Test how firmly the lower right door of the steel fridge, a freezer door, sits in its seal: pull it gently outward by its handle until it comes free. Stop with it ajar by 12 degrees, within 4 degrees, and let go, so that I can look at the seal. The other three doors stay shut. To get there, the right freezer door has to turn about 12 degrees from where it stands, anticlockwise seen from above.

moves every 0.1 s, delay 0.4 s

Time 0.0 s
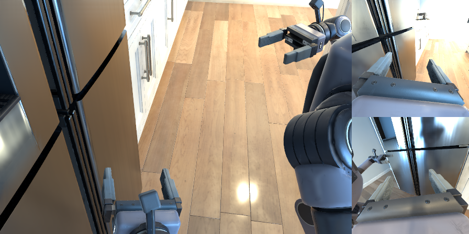C538 R562595440410511458458500591094e658639440 L481609348477506597594525521094e561627279

hold
Le500496496
Le500490490
Le500485486
L498501504499499500460e498487488
L494502513498496502460e496493493
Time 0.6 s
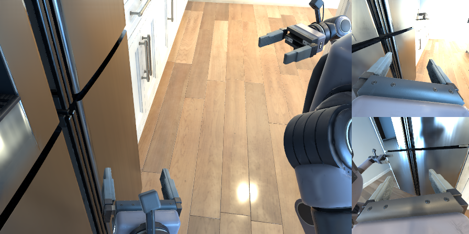C538 R562595440410511458458500591094e658639440 L481609348477506597594525521094e561627279

L490505524496493503460
L485512535494489503460
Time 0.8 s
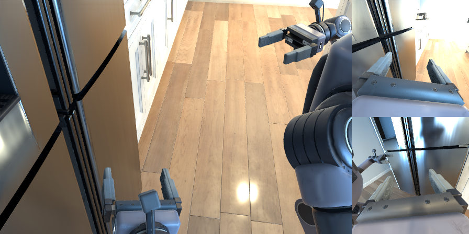C538 R562595440410511458458500591094e658639440 L481609349477506597595525521094e561625277

L484519541494487503460
L486525541496487503460
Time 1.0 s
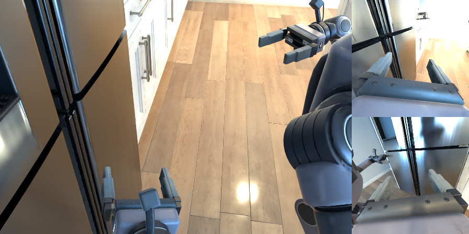C538 R562595440410511458458500591094e658639440 L480609350476507597594526522094e560622274

L488530539499487501478
L491534536504488499500
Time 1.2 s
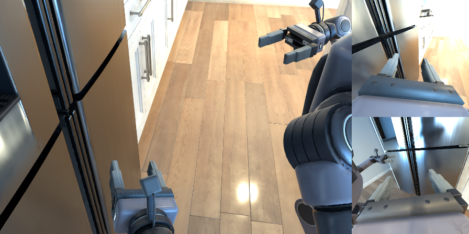C538 R562595440410511458458500591094e658639440 L478611356470510595592529526052e559621273

L493535532508490498500
L495533527510493497500
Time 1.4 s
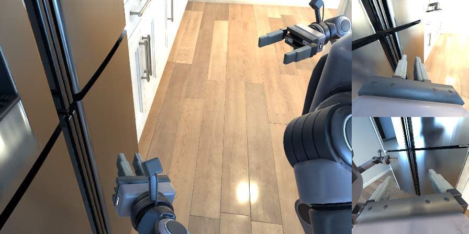C538 R562595440410511458458500591094e658639440 L475615365461512591589532534012e555621272

L496529521511495496500e502518522
L496529518511495495500e518527537
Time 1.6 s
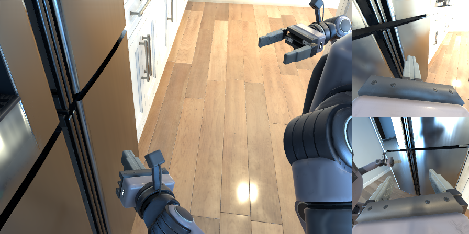C538 R562595440410511458458500591094e658639440 L472621373453512587585532542000e550622273

L495531518513494493500e537536561
L495531518513493492500
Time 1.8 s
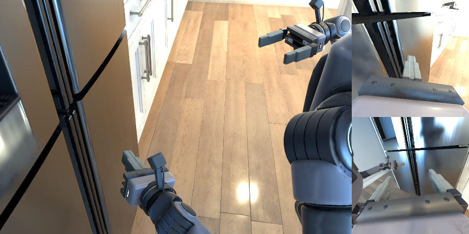C538 R562595440410511458458500591094e658639440 L471628379447506585583527549000e550628279

L495529515511492491500
L494526511506491491500
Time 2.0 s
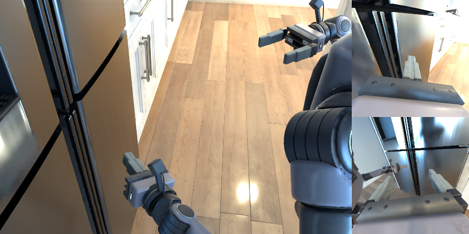C538 R562595440410511458458500591094e658639440 L470634383444501583582521554000e550632283

L493522508502490492500
L492519506499489492500
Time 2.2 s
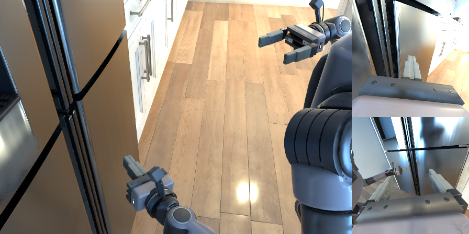C538 R562595440410511458458500591094e658639440 L468641387440497580580510560000e557640296

L492516505497488491500e474498477
L492514503496488492500e453493461
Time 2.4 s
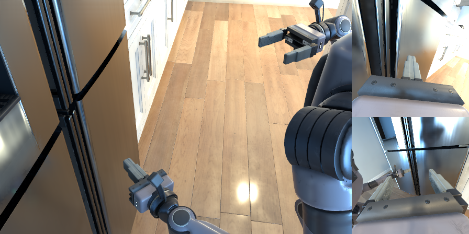C538 R562595440410511458458500591094e658639440 L467647390435495576576501565000e563644308

L494516501494488491500e451492468
L492512499494487491500e463495487
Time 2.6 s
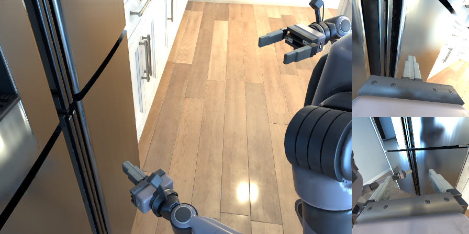C538 R562595440410511458458500591094e658639440 L466651391430498571571496570000e565645313

L492512500492487489500e475500502
L492510500492487489500e482502511
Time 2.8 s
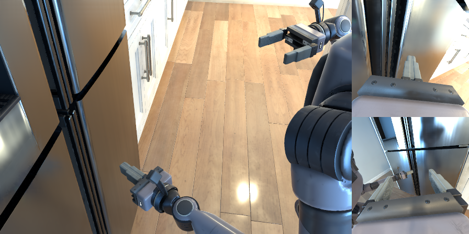C538 R562595440410511458458500591094e658639440 L464654392424505565565493576000e561645310

L493509499492487489500e486504515
L493508499493487489500
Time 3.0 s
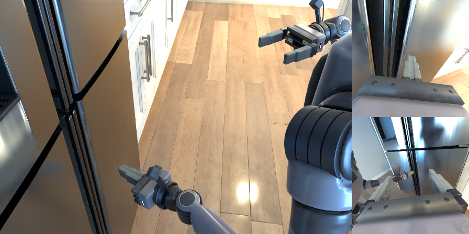C538 R562595440410511458458500591094e658639440 L463657393419512558557492582000e551643303

L493507499493488488500
L494506499493488488500
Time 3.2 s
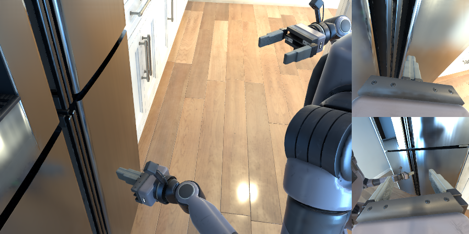C538 R562595440410511458458500591094e658639440 L461660393415522549549493587000e545643303

L494505498493488488500
L496504498494489488500
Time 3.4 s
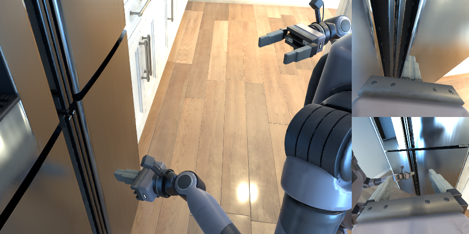C538 R562595440410511458458500591094e658639440 L459662392413531539540495592000e542644306

L497503498496491489500
L498502498497494492500
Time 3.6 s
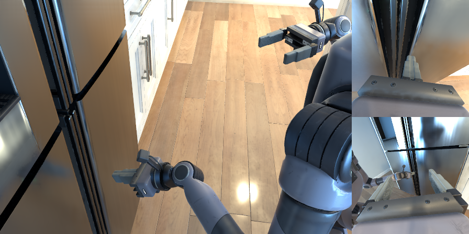C538 R562595440410511458458500591094e658639440 L458663392414540530531496595000e540645311

L498501499499496496500
L498500500
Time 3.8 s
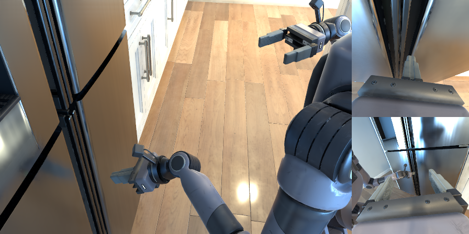C538 R562595440410511458458500591094e658639440 L457664392415549521523498597000e539646316

L499500500500500500500
hold
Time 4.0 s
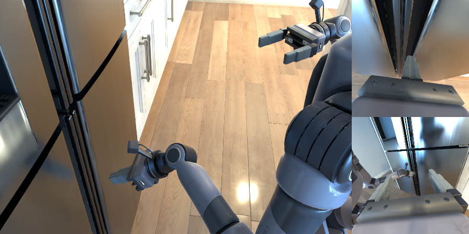C538 R562595440410511458458500591094e658639440 L457665391418556515517499599000e538647321

hold
hold
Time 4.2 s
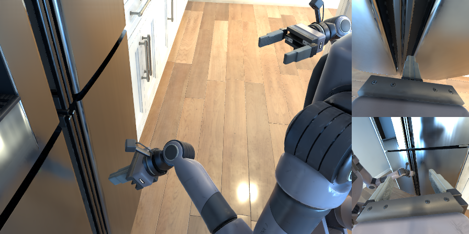C538 R562595440410511458458500591094e658639440 L456665391419558512515500599000e537647323

L497499501
L493499501
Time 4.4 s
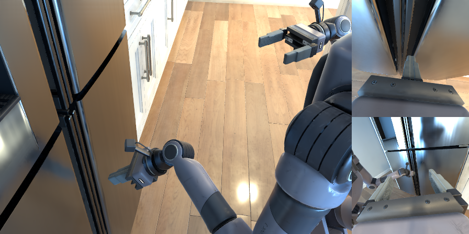C538 R562595440410511458458500591094e658639440 L456665391419558512515500599000e537647324

L489499502
L487500502
L486500502
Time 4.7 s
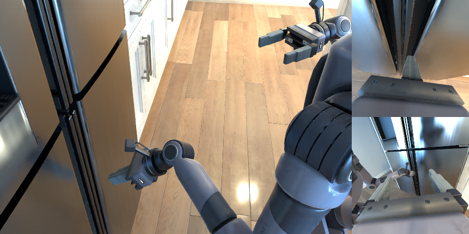C538 R562595440410511458458500591094e658639440 L456665391419558513515500599000e537647324

L486500502
L487500503e489497503
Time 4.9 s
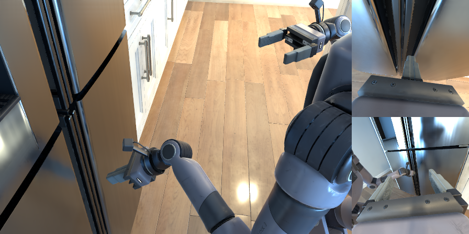C538 R562595440410511458458500591094e658639440 L454665392419557513515500599000e536647324

L487500502e489497502
L488500501
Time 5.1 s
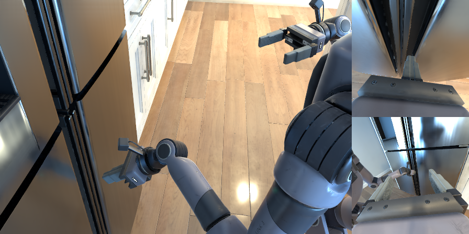C538 R562595440410511458458500591094e658639440 L451665392419557513515500599000e535646325

L489500502
L492500502
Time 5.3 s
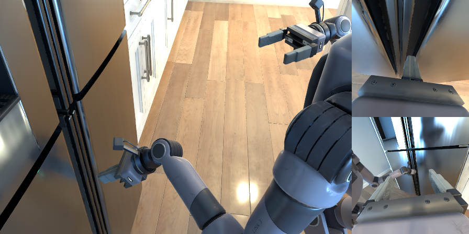C538 R562595440410511458458500591094e658639440 L448665393419557513515500599000e533646326

L494500501
hold
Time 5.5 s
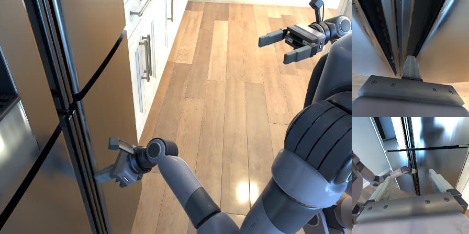C538 R562595440410511458458500591094e658639440 L446665393419557513515500599000e530645327

hold
hold
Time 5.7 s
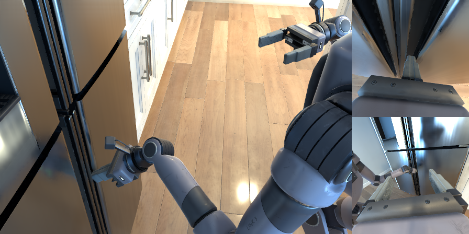C538 R562595440410511458458500591094e658639440 L444665394419558513515500599000e529645328

L500500500500500500514
L500500500500500500509
